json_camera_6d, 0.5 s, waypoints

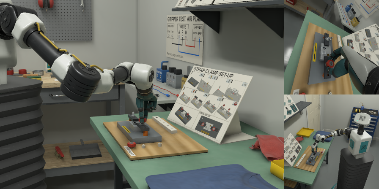R 2 98 1505, -1 98 19, 15 -18 97, 24, tips 15 27 124, 24 66 125, 7 67 125, -10 40 58, -21 40 53. Base. Camera 481, 0 -98 -19
{"arm": {"position": [0.002, 0.098, 1.505], "rotation": [-0.988, -0.039, 0.147, 0.151, -0.184, 0.971], "gripper": 0.024, "thumb": [0.015, 0.027, 0.124], "index": [0.024, 0.066, 0.125], "middle": [0.007, 0.067, 0.125], "ring": [-0.010, 0.040, 0.058], "little": [-0.021, 0.040, 0.053]}, "base": [0.000, 0.000, 0.000]}

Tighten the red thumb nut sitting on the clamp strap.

{"arm": {"position": [0.002, 0.098, 1.505], "rotation": [-0.504, -0.164, 0.848, 0.864, -0.090, 0.496], "gripper": 0.009, "thumb": [0.017, 0.038, 0.122], "index": [0.023, 0.059, 0.123], "middle": [0.006, 0.059, 0.123], "ring": [-0.011, 0.042, 0.057], "little": [-0.021, 0.041, 0.052]}, "base": [0.000, 0.000, 0.000]}
